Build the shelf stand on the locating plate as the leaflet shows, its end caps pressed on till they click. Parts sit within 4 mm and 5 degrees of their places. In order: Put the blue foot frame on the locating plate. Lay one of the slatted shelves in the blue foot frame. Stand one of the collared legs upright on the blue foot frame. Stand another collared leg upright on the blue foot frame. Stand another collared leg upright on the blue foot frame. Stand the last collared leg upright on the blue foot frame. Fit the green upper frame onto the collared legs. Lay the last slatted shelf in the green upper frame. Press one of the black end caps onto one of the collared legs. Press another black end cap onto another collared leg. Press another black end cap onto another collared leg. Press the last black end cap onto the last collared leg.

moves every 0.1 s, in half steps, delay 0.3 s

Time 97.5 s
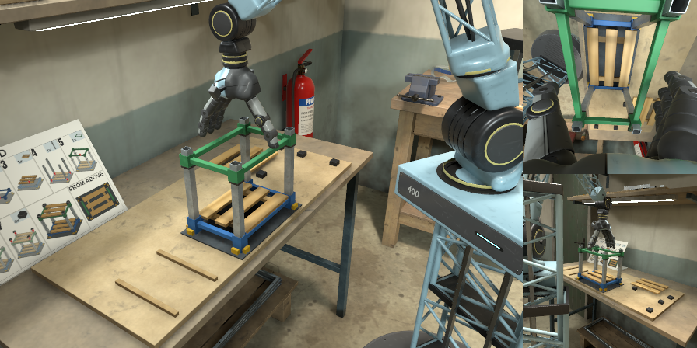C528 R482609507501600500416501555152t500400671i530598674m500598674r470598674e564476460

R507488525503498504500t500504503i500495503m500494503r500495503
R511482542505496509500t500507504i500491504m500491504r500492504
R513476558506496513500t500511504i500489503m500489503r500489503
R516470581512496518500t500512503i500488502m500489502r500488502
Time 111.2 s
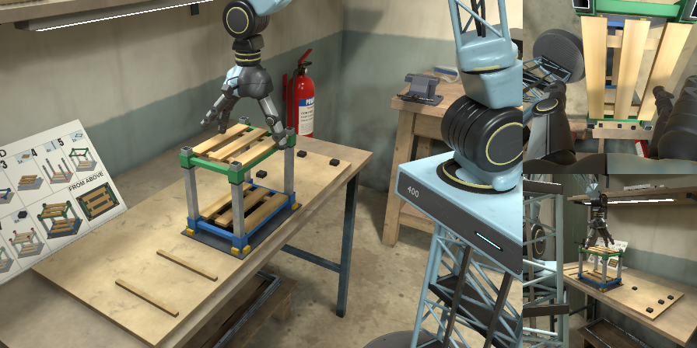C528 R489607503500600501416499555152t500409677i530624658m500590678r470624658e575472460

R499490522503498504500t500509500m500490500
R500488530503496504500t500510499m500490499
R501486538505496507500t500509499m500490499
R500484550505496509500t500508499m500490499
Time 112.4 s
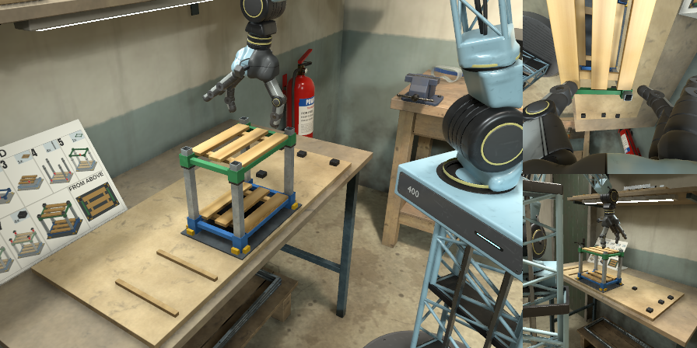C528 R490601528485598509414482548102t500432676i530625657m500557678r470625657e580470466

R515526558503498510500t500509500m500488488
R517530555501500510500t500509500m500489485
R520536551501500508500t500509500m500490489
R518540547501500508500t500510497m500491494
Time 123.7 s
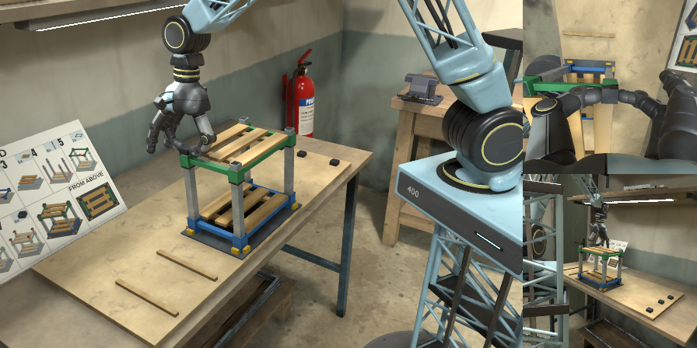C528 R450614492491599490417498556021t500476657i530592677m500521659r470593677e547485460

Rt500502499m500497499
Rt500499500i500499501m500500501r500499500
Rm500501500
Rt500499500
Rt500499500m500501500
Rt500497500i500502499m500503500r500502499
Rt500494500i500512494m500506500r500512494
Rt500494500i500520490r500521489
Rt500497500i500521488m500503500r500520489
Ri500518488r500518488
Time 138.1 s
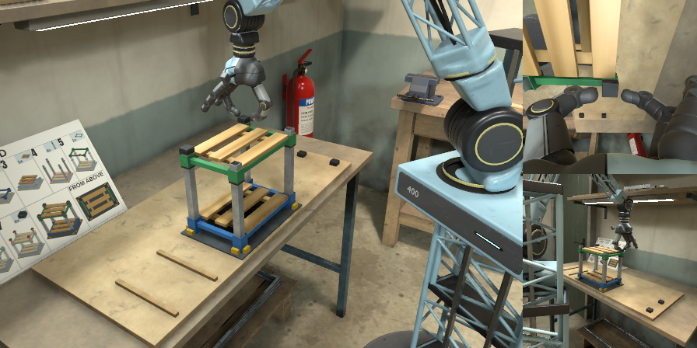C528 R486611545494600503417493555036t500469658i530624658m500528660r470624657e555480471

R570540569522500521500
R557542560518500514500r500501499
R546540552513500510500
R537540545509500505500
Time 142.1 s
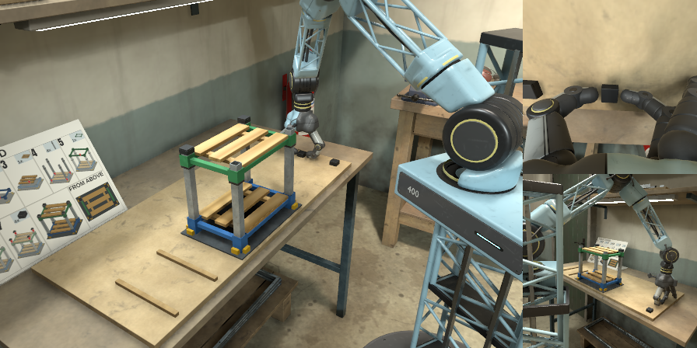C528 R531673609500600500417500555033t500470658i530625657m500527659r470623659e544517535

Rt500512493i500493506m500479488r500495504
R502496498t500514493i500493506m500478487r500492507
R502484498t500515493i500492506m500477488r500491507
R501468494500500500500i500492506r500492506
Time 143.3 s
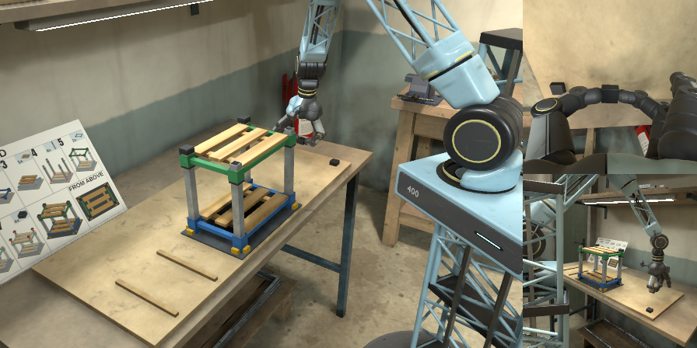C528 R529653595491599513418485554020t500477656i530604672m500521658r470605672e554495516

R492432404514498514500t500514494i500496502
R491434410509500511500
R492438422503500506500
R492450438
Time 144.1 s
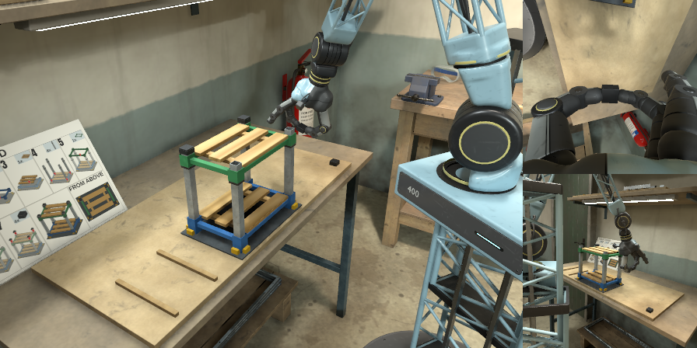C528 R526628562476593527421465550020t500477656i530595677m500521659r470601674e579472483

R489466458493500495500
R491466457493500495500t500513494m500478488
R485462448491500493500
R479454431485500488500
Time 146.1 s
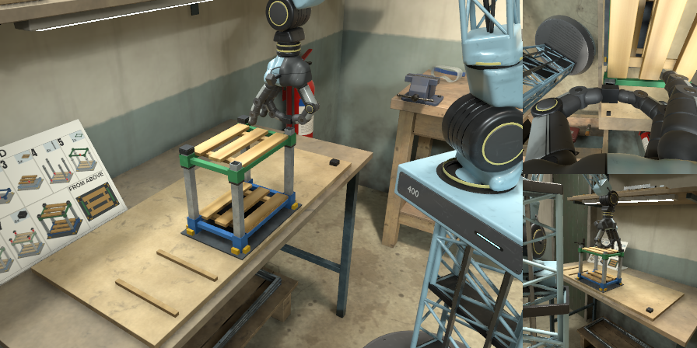C528 R514607522501600500416501555020t500477656i530603672m500521659r470608670e587468466

Ri500513490
Ri500509492r500507494
Ri500506495
hold
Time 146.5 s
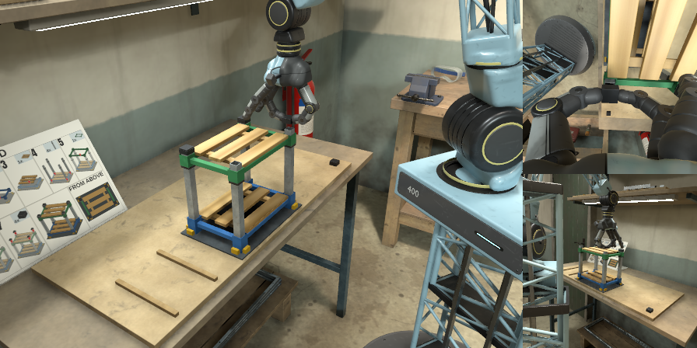C528 R514607522501600500416501555020t500477656i530620661m500521659r470623658e587468466

hold
R502502500500500502500
R504506501499502504500
R504508502499502506500
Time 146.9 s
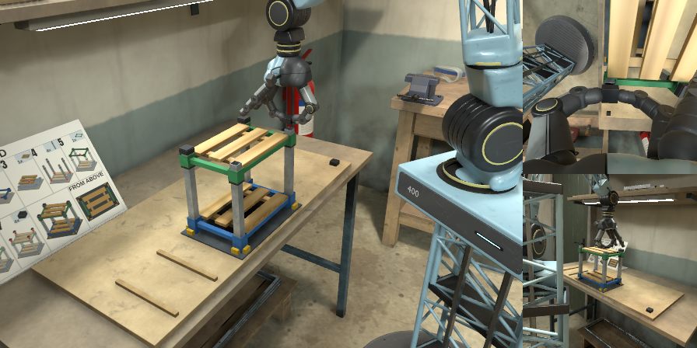C528 R514607522501600500416501555020t500477656i530626655m500521659r470626655e587468466

R502510502
R500512500
R500512500
R500512500
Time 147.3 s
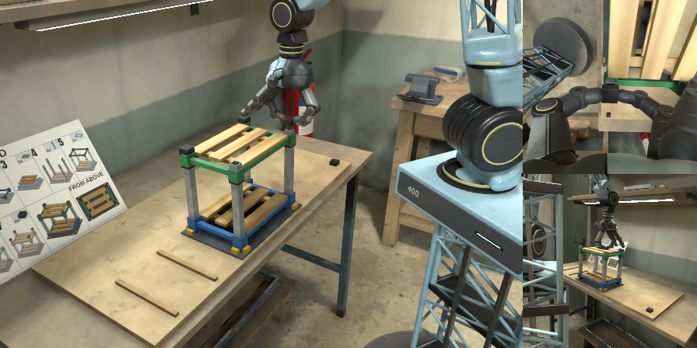C528 R515608522498600499417498556020t500477656i530626656m500521659r470626655e588468466

R500512500
R500512500
R500512500
R500510500
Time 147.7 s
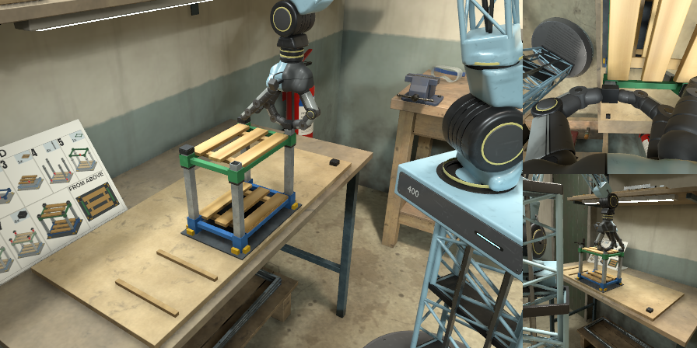C528 R515611522498600500417498556020t500477656i530626656m500521659r470626655e586469466

R500510500
R500512500
R500512500
R500512498
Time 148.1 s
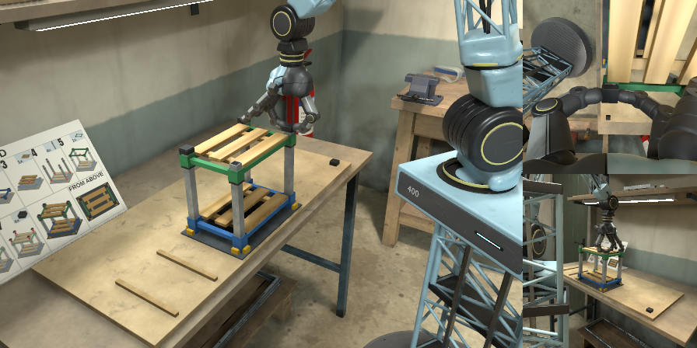C528 R515613522498600499417499556020t500477656i530626656m500521659r470626655e584469466

R500514498
R500518498
R500520500
R500500500
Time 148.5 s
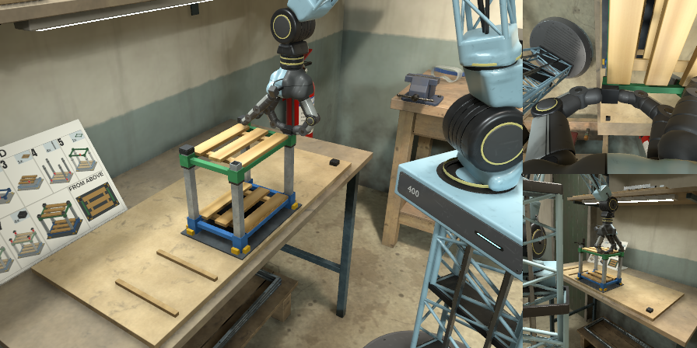C528 R515615522497600500417498556020t500478656i530626656m500521658r470626655e582469466

hold
hold
hold
hold
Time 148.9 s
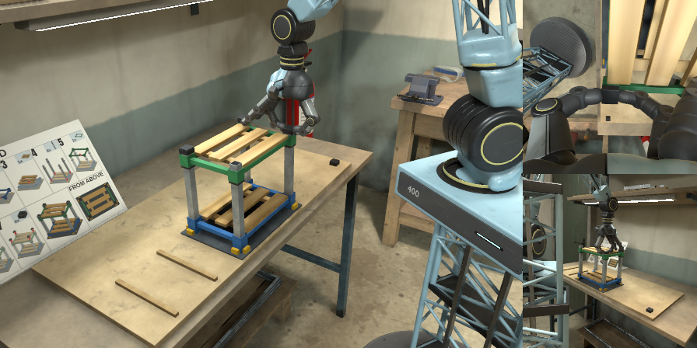C528 R515615522498600500417498556020t500478656i530626656m500521658r470626655e583469466

hold
R500500498
R500498498
hold
R500498500
hold
R500498500
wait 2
Rt500507497m500488495
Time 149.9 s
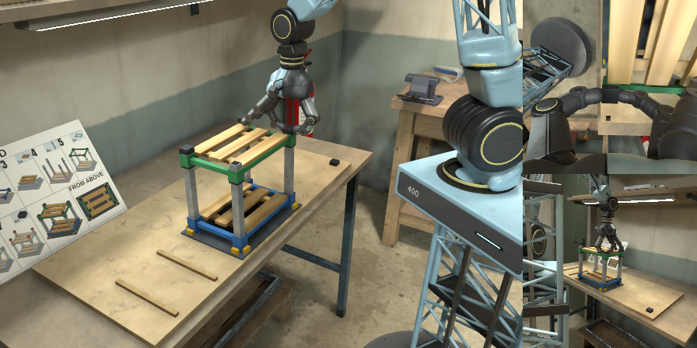C528 R515614522498600499417499556020t500477656i530626656m500521659r470626655e583469466

Rt500500499m500499500
Rt500499500m500500501
Rm500500499
Rt500499499m500500499
Rm500500499
Rt500495501m500504500
Rt500494501i500499501m500505500r500499501
Rm500506501
Rt500497501m500503501
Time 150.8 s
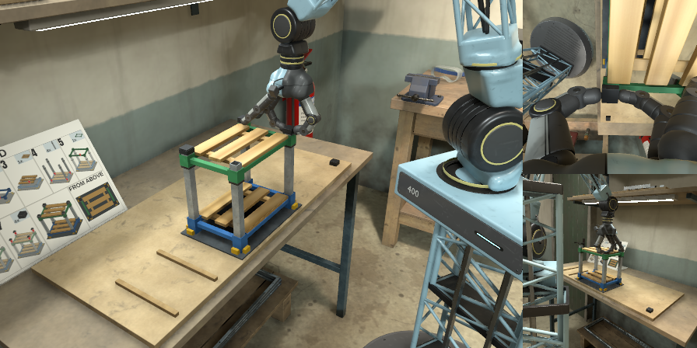C528 R515614522498600499417498556026t500474656i530626656m500524659r470626655e583469466

Rm500501501
hold
R500492500
R500480502
R513480512503500504500
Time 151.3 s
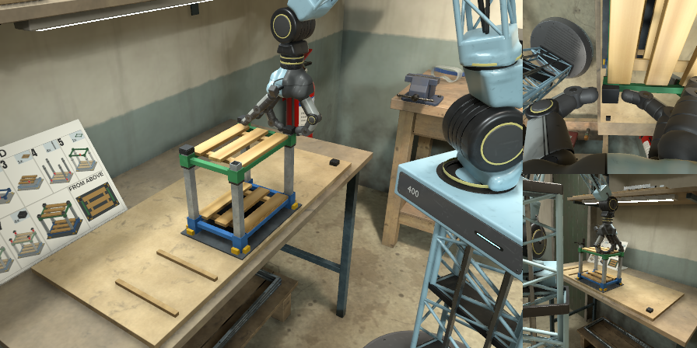C528 R515614522498600499417498556036t500469658i530625657m500529660r470625656e583469466

R531492528511500511500
R552512549520502519500
R568530567525502525500
R567542571525500523500
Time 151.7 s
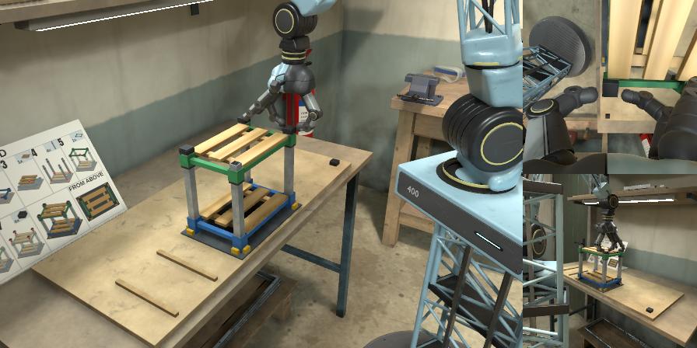C528 R517611525494600503417494556036t500469658i530625657m500529660r470625656e590468467

R558544564522500517500
R543542554517500512500
R532536547511500507500
R527530540508500503500
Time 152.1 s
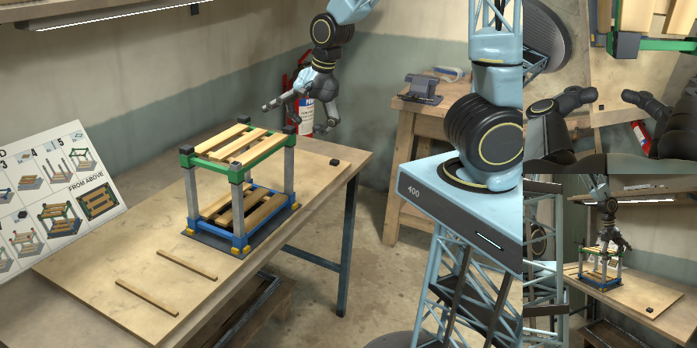C528 R530618539479596519420472553036t500469658i530625657m500528660r470625656e598467469

R520526531506502501500
R517524524506502501500
R515522524
R515522526502500498500
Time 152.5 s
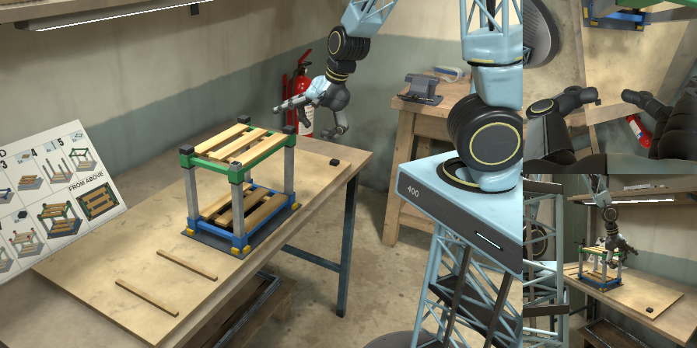C528 R535625547475594524422466552036t500469658i530625657m500528660r470625656e592468473

R513524526
R513524528500500498500
R518528535501500496500
R522536545499500494500
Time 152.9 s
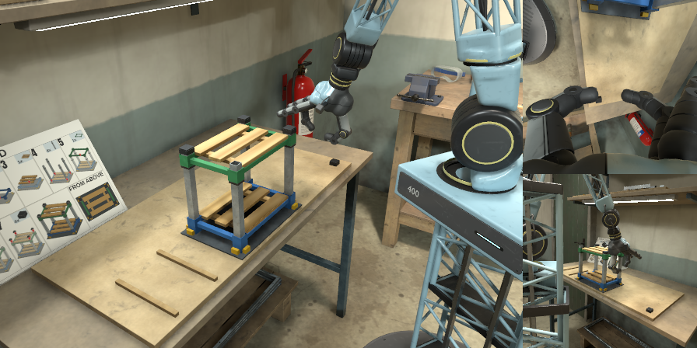C528 R538630553476593526421465551036t500469658i530625657m500528660r470625656e588469479

R530552564493500489500
R539562586488500486500
R546568597480500483500e432556608
R548568597476500481500e446564618
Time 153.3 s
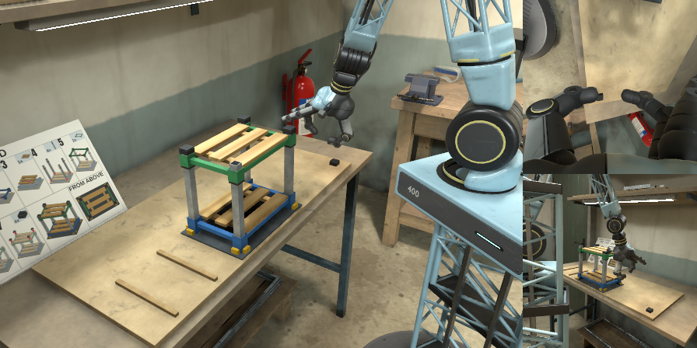C528 R543638562480595525420470552036t500469658i530625657m500528660r470625656e581473491

R547568591476500481500e464568620
R542568578478500483500e481568615
R531560554483500488500e490558593
R518550533489500493500e492546565
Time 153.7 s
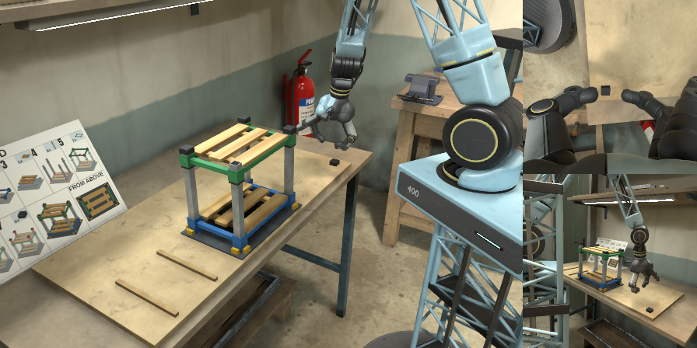C528 R553652582493599509417490555036t500469658i530625657m500528660r470625656e569486515

R506536513e491530537
R501526504500500498500e494518517
R500512500e497506506
Re500502502
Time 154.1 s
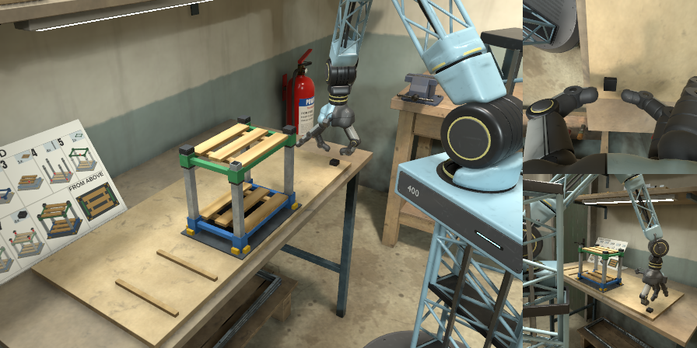C528 R557663590500600499417500555036t500469658i530625657m500528660r470625656e567497530

hold
hold
hold
R502514502
R502528502
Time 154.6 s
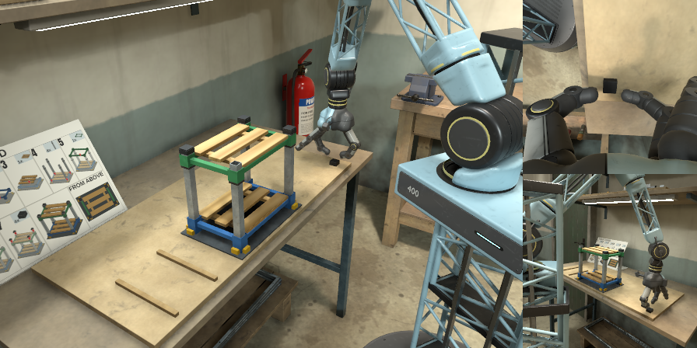C528 R557665590500600499417501555036t500469658i530625657m500528660r470625656e567498531

R501534504502502500500
R502530502
R502524500
R500518500
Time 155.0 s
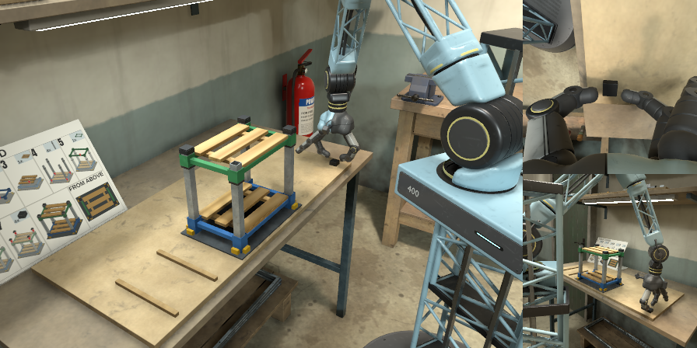C528 R557670591500600500417500556036t500469658i530625657m500528660r470625656e566500534

R500510500
hold
hold
Rt500502500m500499501
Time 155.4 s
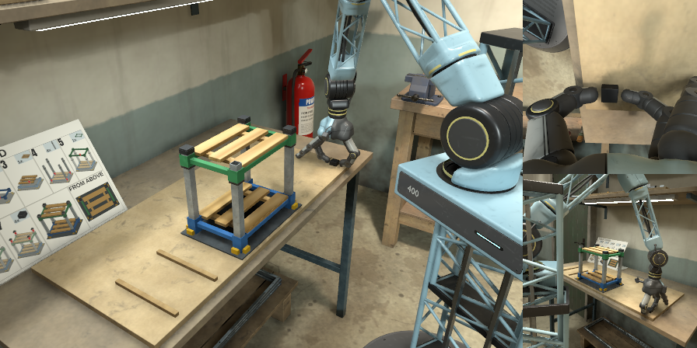C528 R558673591500600501417500556036t500469658i530625657m500528659r470625656e565503537

Rt500506500m500495501
Rt500509500m500492500
Rt500503500m500497500
Rt500505498i500498502m500492497r500496503
Rt500509495i500494505m500483491r500493506
R500500500t500514493i500491508m500476487r500493506
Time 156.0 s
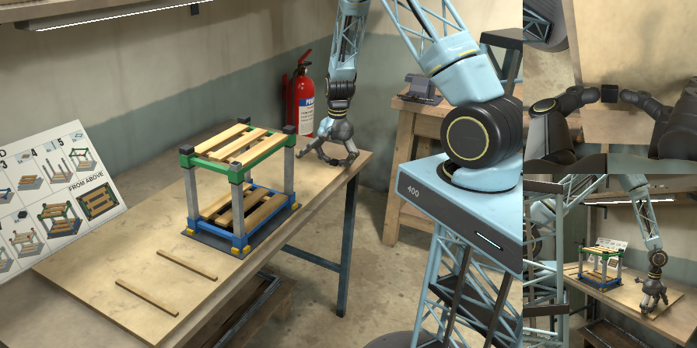C528 R558673591500600501417500556025t500475658i530625657m500523660r470625656e566503537

R500488500i500492507m500479488r500492506
R500474498t500515493i500492506m500477488r500492506
R499456494500500502500i500492506r500492506
R496438487502500502500i500493505r500492505
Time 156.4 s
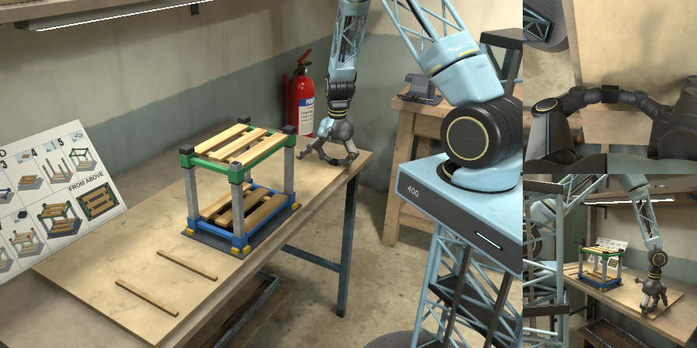C528 R557673591500600501417500556020t500477656i530621661m500521658r470620661e566502536

R488422468505500505500i500497502r500492505e513442427
R479412447509500507500r500492505e522430406
R473412430511500511500r500492505e537426398
R471416424513500512500r500492505e550428395
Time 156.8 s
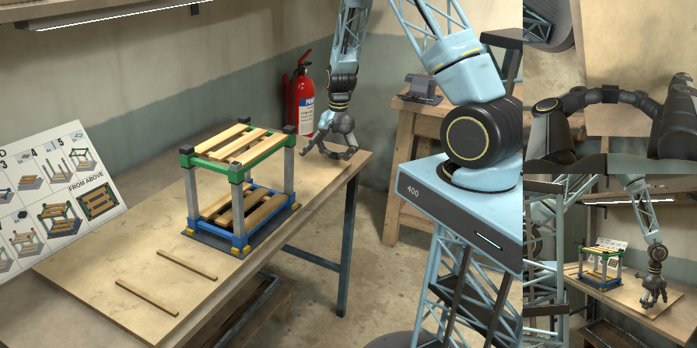C528 R557663589498600502417498556020t500478657i530608671m500521659r470610668e569493527

R468422417513500512500r500492504e554434394
R465426413512500514500e558442391
R463428411512500514500
R465430411510500513500r500497501
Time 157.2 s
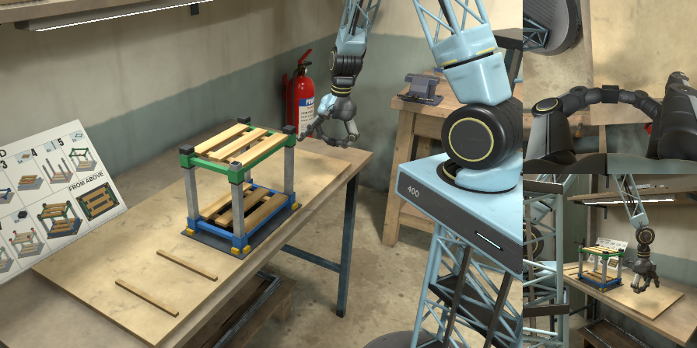C528 R551645575490599511418486555020t500478657i530605672m500521659r470600674e579478504

R463434413509500511500
R462438417507500511500
R460440416503498510500
R459438414501498508500
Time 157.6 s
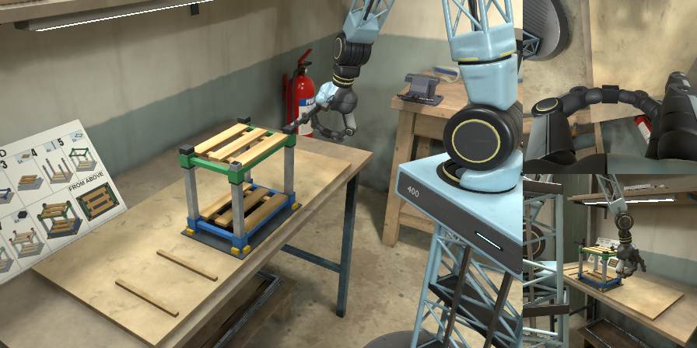C528 R544630556481596520420473553020t500478657i530605672m500521659r470595676e592469481

R453438411501500508500
R446440404497500506500
R436444399494500503500
R427452396490498499500
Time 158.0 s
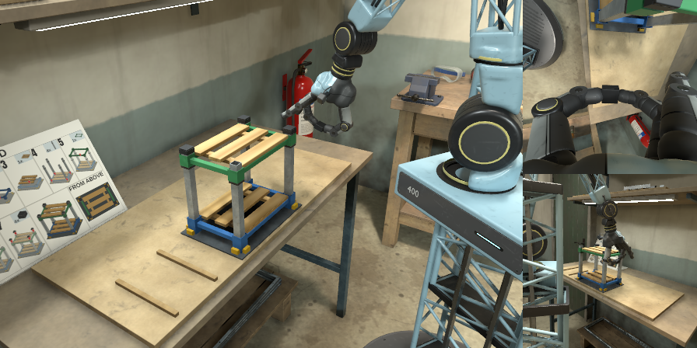C528 R535617538474594523422466552020t500478657i530605672m500521659r470594676e610466467

R417462393489498495500
R411474392487498490500
R407484393486500486500
R402496397484500484500
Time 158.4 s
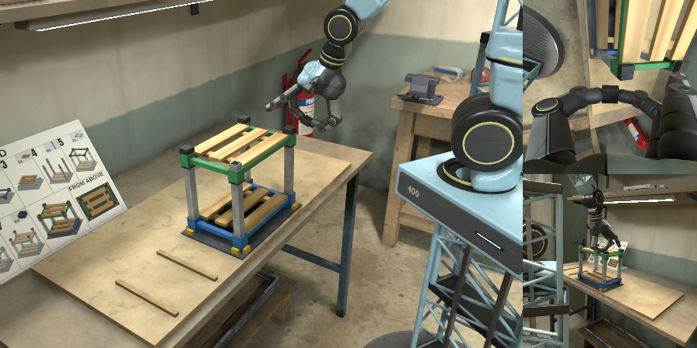C528 R522606516473594519422467553020t500478657i530605672m500521659r470594676e617465462

R398504398484498482500
R400510400484498480500
R405512407486500480500
R421512423488500484500e401520516
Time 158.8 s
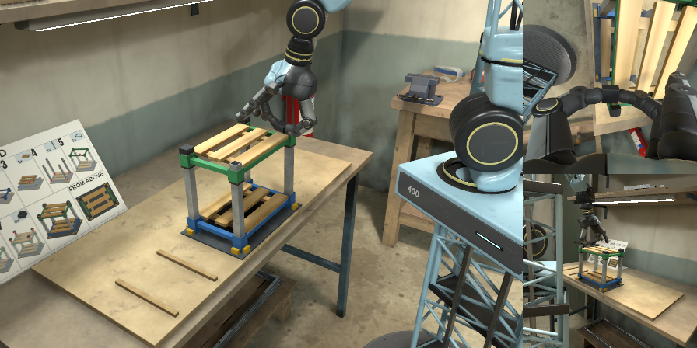C528 R503603494483598511419480555020t500478657i530605672m500521659r470594676e601466464

R439512442489500489500
R462510463491500493500
R477510477495500495500
R487508490
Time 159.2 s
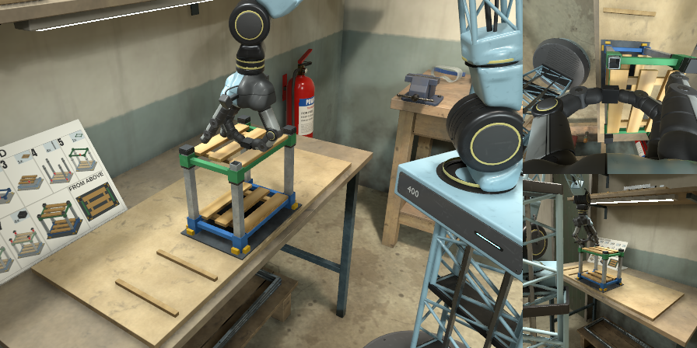C528 R486605476497600503417495555020t500478657i530605672m500521659r470594676e581470467

hold
hold
R502500500
Ri500506496r500504498
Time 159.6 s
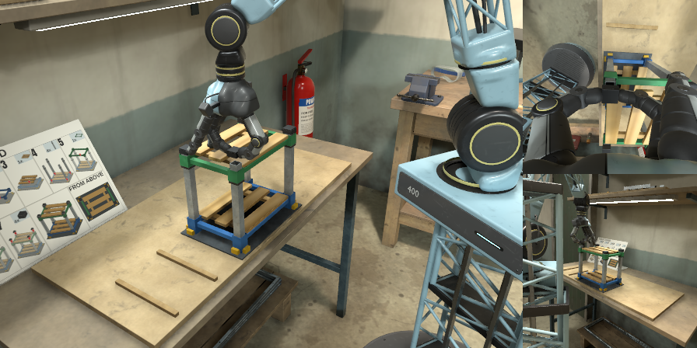C528 R481606471500600500417500556020t500478657i530605672m500521659r470594676e576471467

Rr500515492
Ri500506496r500515492
Ri500506496r500515491
Ri500506496r500514490
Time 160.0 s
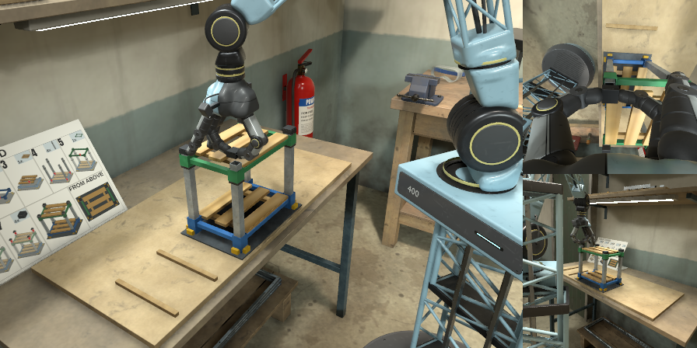C528 R481607471500600500417500556020t500478657i530607671m500521659r470596675e576471467

Ri500506496r500514490
Ri500505496
Ri500506495r500507494
Rr500505496
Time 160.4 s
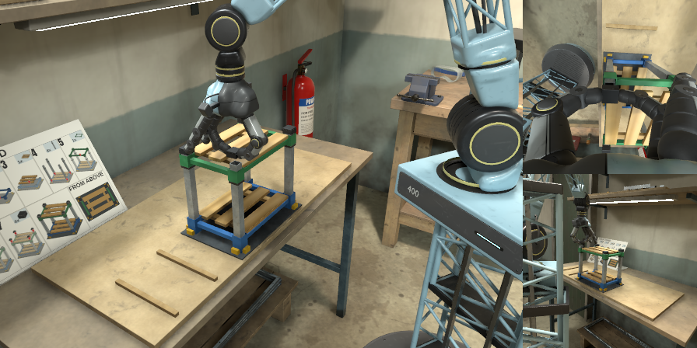C528 R481606472500600500417500556020t500478657i530613667m500521659r470615664e576471467

hold
hold
hold
R500506500498498502500
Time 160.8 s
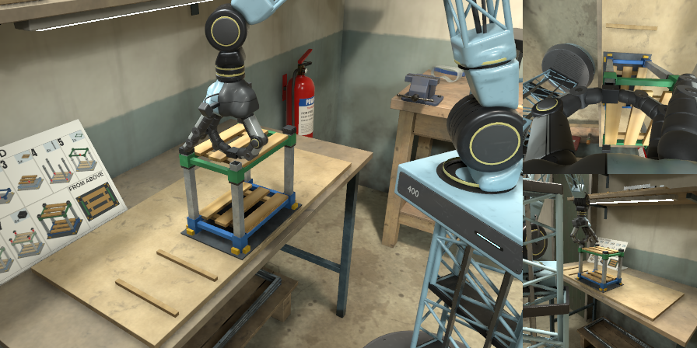C528 R481606472500600500417500556020t500478657i530616664m500521659r470626656e576471467

R502510500
R502512500
R500512500500500502500
R500512500
R502512500
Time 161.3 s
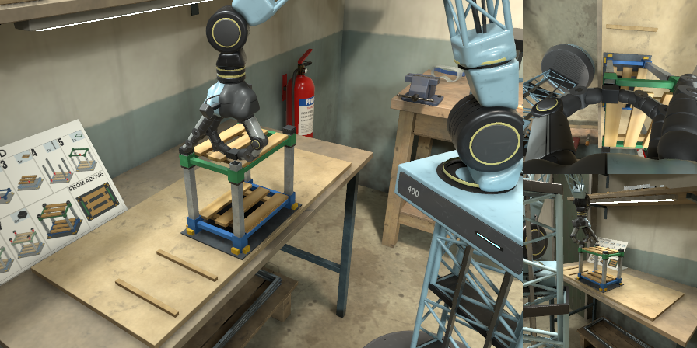C528 R481608472499600499416500555020t500478657i530617664m500521659r470626655e576471468

R502512500
R500512500
R500512500
R500512500
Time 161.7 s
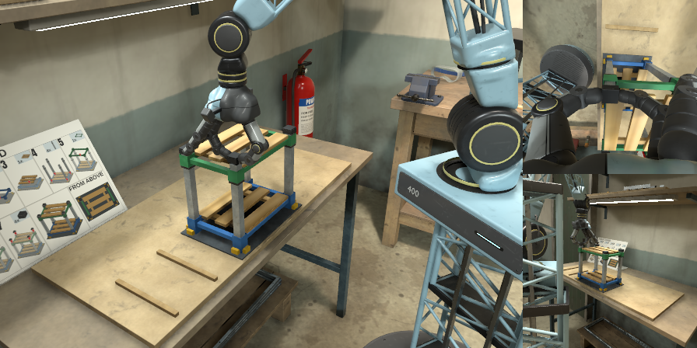C528 R481610472498600499416499555020t500478657i530617664m500521659r470626655e575472468

R500510500
R500510500
R500510500
R500512498
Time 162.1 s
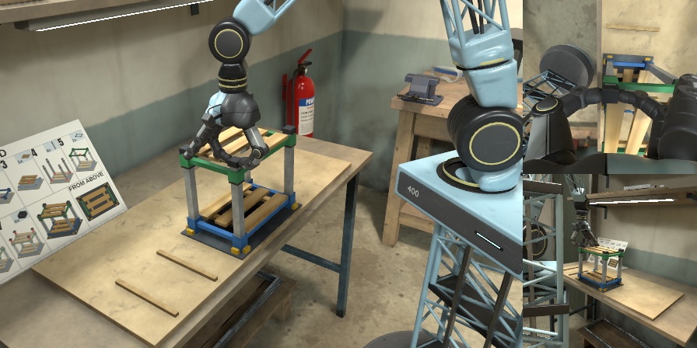C528 R482613472498600499416499555020t500478657i530617664m500521659r470626655e573472468

R500514498
R500518500
R500522500
R500500500500500500500
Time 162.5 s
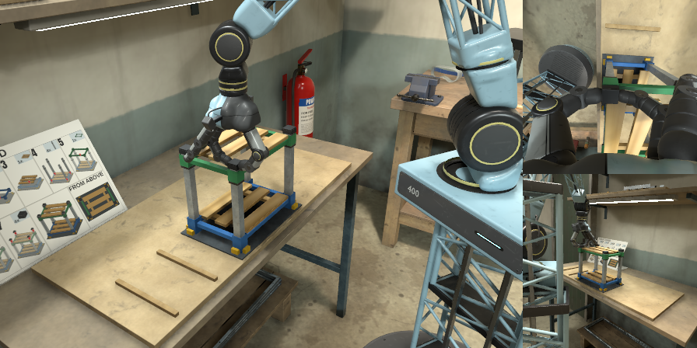C528 R481614471498600499416498555020t500478656i530617664m500521658r470626655e572472468

Ri500505495
hold
hold
Ri500506495
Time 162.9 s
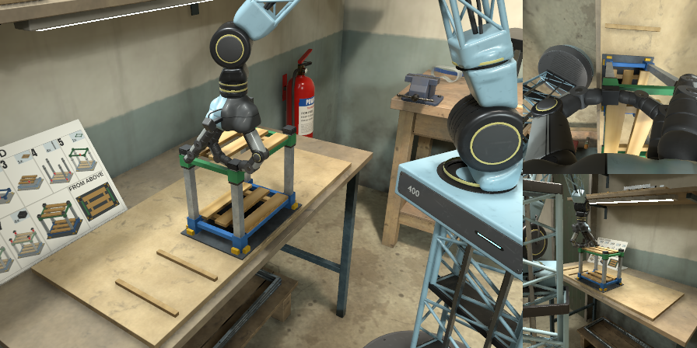C528 R481614472497600499416498555020t500478656i530617664m500521658r470626655e573472468

Ri500506495
hold
R500500498500500498500
R500498498
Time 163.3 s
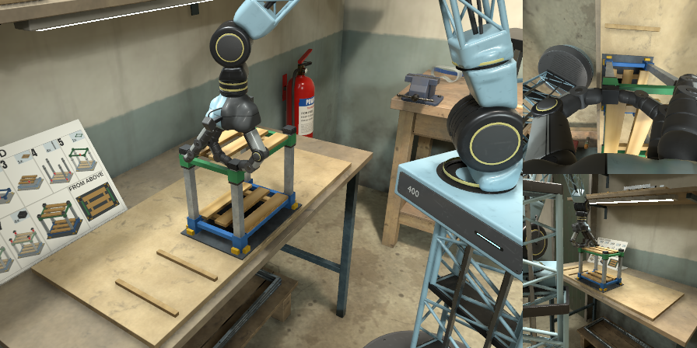C528 R481614472497600499416498555020t500478656i530619662m500521658r470626655e572472468

R500498500
hold
R500498500
hold
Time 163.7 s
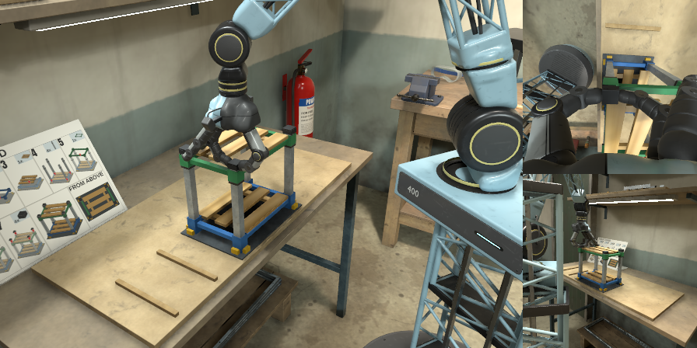C528 R481614472498600500416499555020t500478656i530621661m500521658r470626655e572473468

hold
Rt500507497i500503498m500487495
R500498500t500500499i500501500m500499500
Rt500499500m500499500
Ri500499501m500500499
Rt500500499m500500499
Rt500499499m500501499
